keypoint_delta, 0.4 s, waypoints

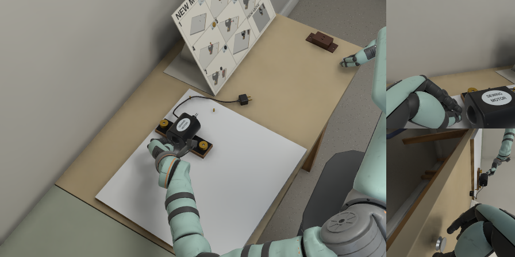R 496 1311 1200, -40 74 54, -81 0 -59, 22, tips 13 15 104, 13 64 105, 5 37 63. L -67 1263 842, 34 71 62, 88 0 -48, 0, tips 12 -35 104, 18 -42 105, 4 -41 105. Base. Camera 1336, 0 82 58, 100 0 0

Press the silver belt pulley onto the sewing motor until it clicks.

R496506505501502499501502499t500500500i501500499m500500500 L501500499499501499499501499t500498499i500501500m500500499 B500500499
